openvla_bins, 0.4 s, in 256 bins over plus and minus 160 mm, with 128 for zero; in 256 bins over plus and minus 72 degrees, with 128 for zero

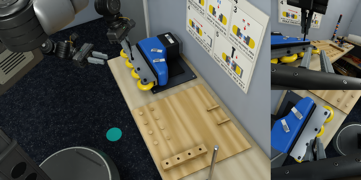R -27 -167 1077, 36 69 63, -43 72 -55, 5. L -138 -133 1110, 91 22 -36, -40 72 -57, 24. Camera 1605, -13 -66 -74

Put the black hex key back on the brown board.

142 168 90 128 126 126 1 186 150 97 128 128 128 55
